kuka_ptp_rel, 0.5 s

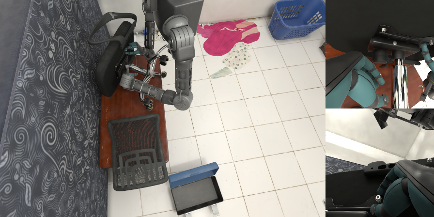R joints -5 23 -69 69 -136 -108 143, 286 -105 683, 97 11 20, -19 -9 98, 14, tips 15 26 124, 15 65 126, 6 44 68, -10 40 64. L joints 2 41 -35 115 64 -73 33, 288 93 667, -69 -38 -62, -73 42 55, 22, tips 15 -29 124, 21 -66 126, 4 -66 125, -12 -66 122. Torso joints 243. Base. Camera 322 794 1839, -12 -32 -94, -95 32 1

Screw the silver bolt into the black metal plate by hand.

R: PTP_REL {A1 -8.81, A2 15.29, A3 1.76, A4 28.04, A5 8.52, A6 30.50, A7 -28.87}
R: GRIP(10.5)
R: SET_thumb({thumb_x 0.2, thumb_y 3.3, thumb_z -0.1})
R: SET_middle({middle_x -0.1, middle_y -0.1, middle_z 3.2})
R: SET_ring({ring_x 0.2, ring_y -0.1, ring_z 1.0})
L: PTP_REL {A1 0.01, A2 0.10, A3 0.09, A4 -0.02, A5 0.11, A6 -0.03, A7 -0.08}
